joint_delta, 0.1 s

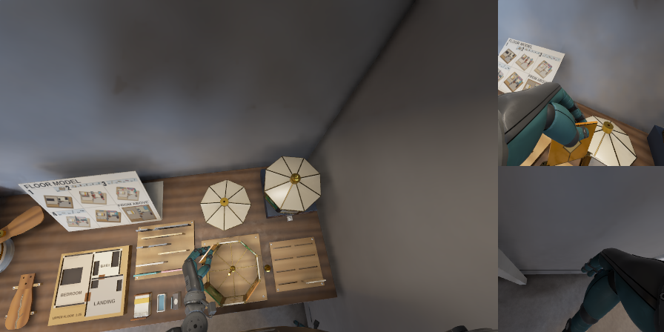R joints -36 -2 -10 35 114 21 16, -157 -222 627, 22 31 -93, -50 -78 -38, 96, tips 15 -12 123, 21 106 124, 4 106 125, -13 107 122. L joints -30 43 -58 110 96 63 -12, 212 140 946, 59 -49 -64, -73 -66 -16, 0, tips 15 -40 123, 20 -54 125, 3 -52 124, -12 -50 121. Torso joints 682. Base. Head -7 69. Camera 216 -7 1740, 36 -4 -93, -12 -99 0

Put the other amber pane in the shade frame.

R499500500502502500497500t500500500i500500500m500500500r500500500 L520473493434483491539501t503467482i499522489m502508495r501504498 B500500500
